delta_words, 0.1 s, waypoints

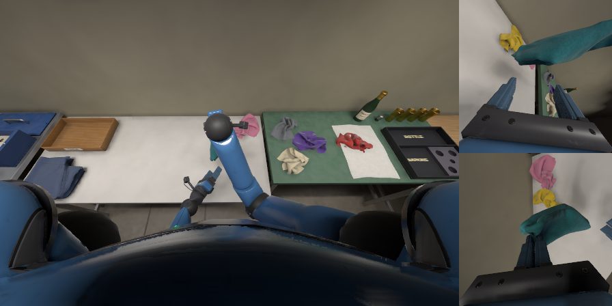R -52 483 419, -10 72 69, 18 69 -70, 7. L -80 757 321, 43 25 87, 62 -78 -8, 76. Base. Head 0 60. Camera 950, 0 87 50, 100 0 0

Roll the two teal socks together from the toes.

R left 1 up 2 near 1 tipaway 1 ccw 3 tipright 2 close 1 L left 1 tipnear 2 ccw 1 tipright 5 open 3 B500500500
